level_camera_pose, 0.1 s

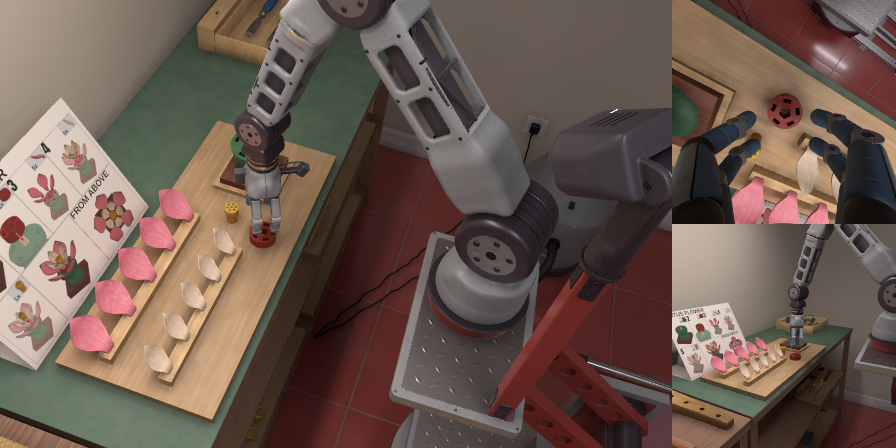R -55 1045 857, 0 100 0, 22 0 -97, 60, tips 18 -38 146, 18 38 147, -18 38 147, -18 -38 147. Base. Camera 1147, 7 78 62, 100 -9 0
R486761464500600500522500403060t500500500i500500500m500500500r500500500 B500500500

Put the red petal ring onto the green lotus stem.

R486763464500600500522500403060
